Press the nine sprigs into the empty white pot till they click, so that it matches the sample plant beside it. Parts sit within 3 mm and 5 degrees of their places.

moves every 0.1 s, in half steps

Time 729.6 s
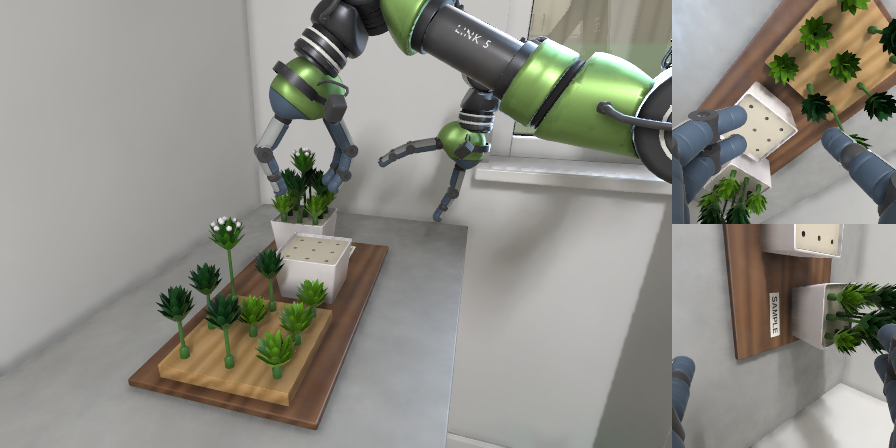C522 R535563439431572511429430512126t500425646i512574647m488574647e644530420 L488545384495599513407500464053t500536646i512466647m488466647e576519340

R503556499e497558501 L503556499e498558499
R501554498e497558501 L503554499e497558501
R501546498e496560501 L503546499e496556501
R503530499e496546501 L503530499e495542503
R503514499
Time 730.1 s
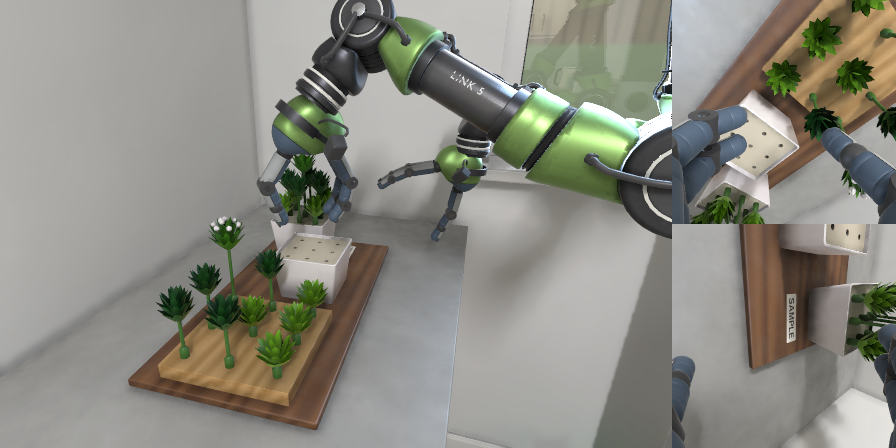C522 R535573439431572511429430512126t500425646i512574647m488574647e644541420 L488555384495599513407500464053t500536646i512466647m488466647e576530340

hold
hold
hold
L503534499
L504566501
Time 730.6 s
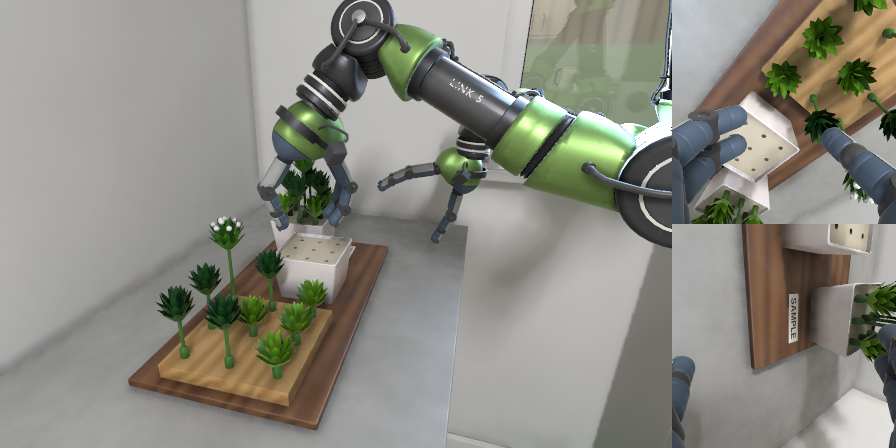C522 R535574439431572511429430512126t500425646i512574647m488574647e644542420 L488557384495599513407500464053t500536646i512466647m488466647e575531340

L504596501
L504608501
L504612499
L503608499
L503592499
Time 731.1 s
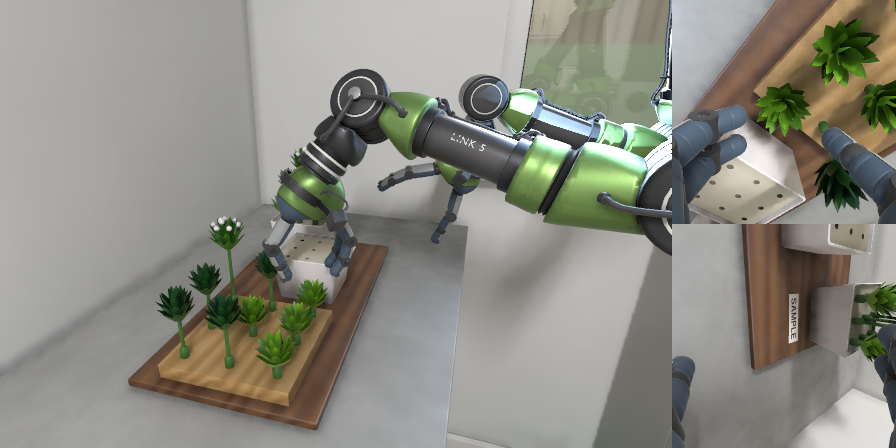C522 R535574439431572511429430512126t500425646i512574647m488574647e644542420 L489578385495599513407500464053t500536646i512466647m488466647e579534337

L503572499
L503544499
hold
hold
hold
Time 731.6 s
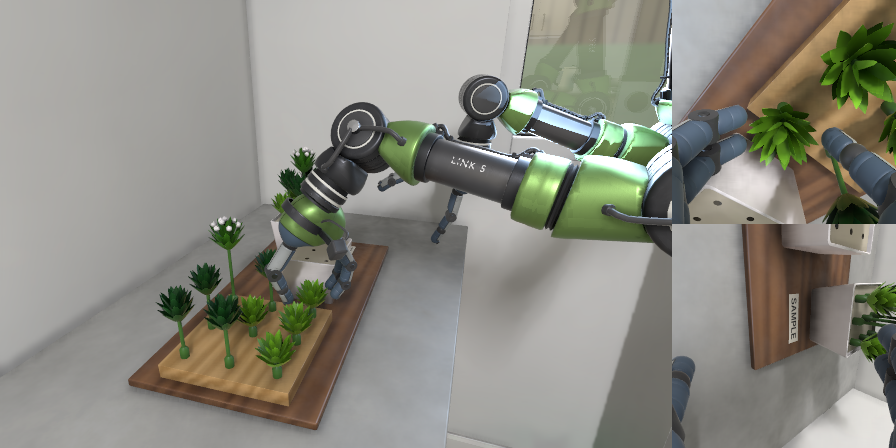C522 R535574439431572511429430512126t500425646i512574647m488574647e644542420 L489585385495599513407500464053t500536646i512466647m488466647e580535337

hold
Lt500490500i500507500m500507500
Lt500492501i500505501m500505501
Lt500492501i500505501m500505501
Lt500492500i500505501m500505501
L503500499t500491500i500505501m500505501
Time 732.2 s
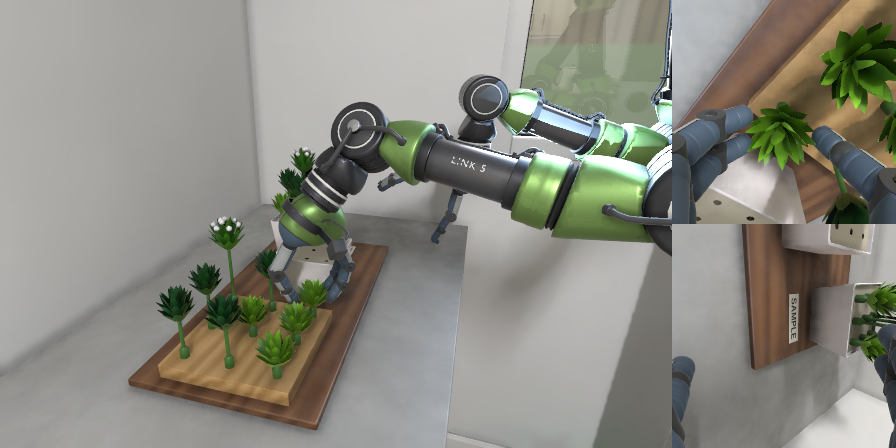C522 R535574439431572511429430512126t500425646i512574647m488574647e644542420 L489585385495599513407500464042t500528647i512470648m488469648e580535337

Lt500491500i500505501m500505501
Li500507500m500506500
Lt500493499m500507500
hold
hold
L503470499
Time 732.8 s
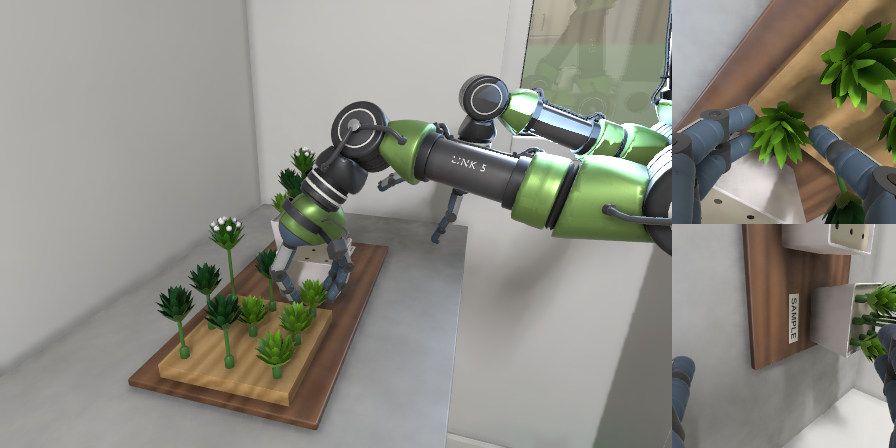C522 R535574439431572511429430512126t500425646i512574647m488574647e644542420 L489585385495599513407500464039t500527648i512471649m488471649e580535337

L503436503
L507406523
L514394548
L524400577
L529416597
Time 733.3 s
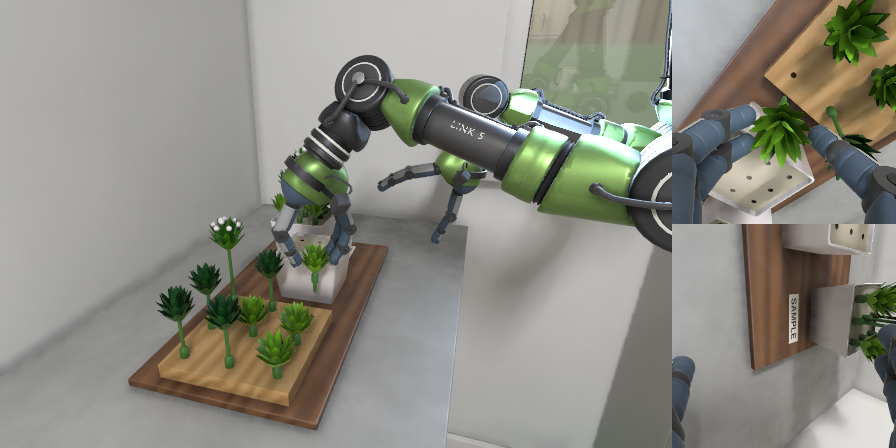C522 R535574439431572511429430512126t500425646i512574647m488574647e644542420 L490570391495599513407500464038t500526648i512472649m488472650e578533340

L526442592
L522470572
L516490543
L511498520
L505498506
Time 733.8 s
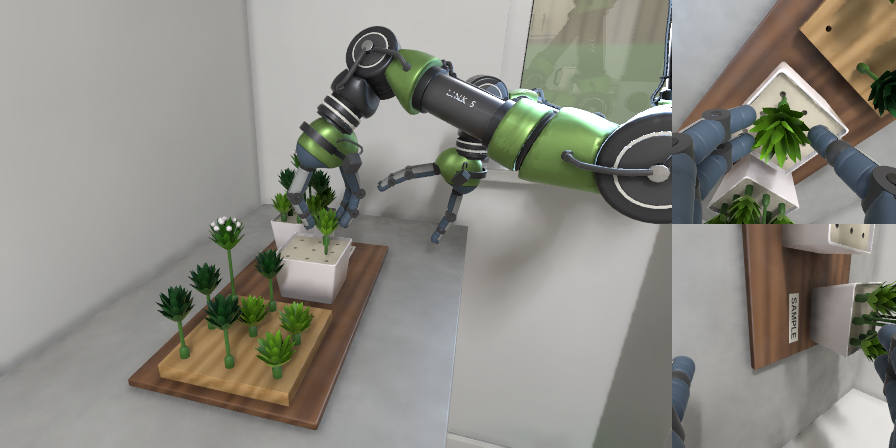C522 R535574439431572511429430512126t500425646i512574647m488574647e644542420 L494563404495599513407500464037t500526648i512472649m488472650e577529348

hold
hold
hold
L502510501
L502522501
L502530501
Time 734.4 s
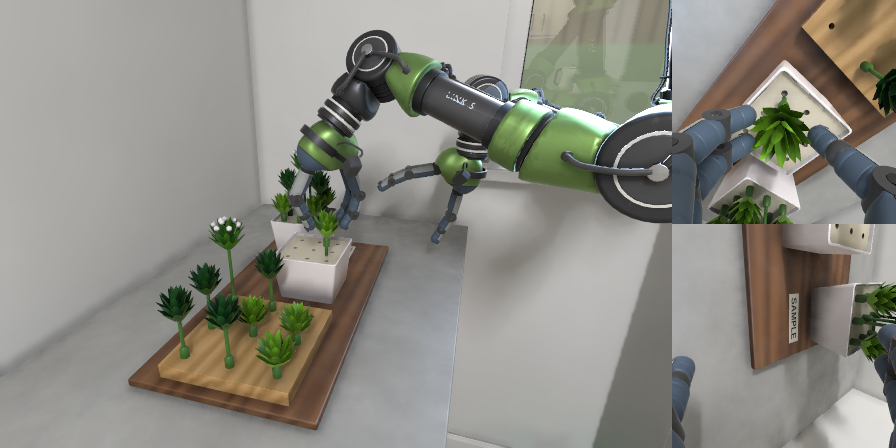C522 R535574439431572511429430512126t500425646i512574647m488574647e644542420 L494565405495599513407500464037t500526648i512472649m488472650e577529348

L503532499
L501528498
L501528498
hold
L503510499
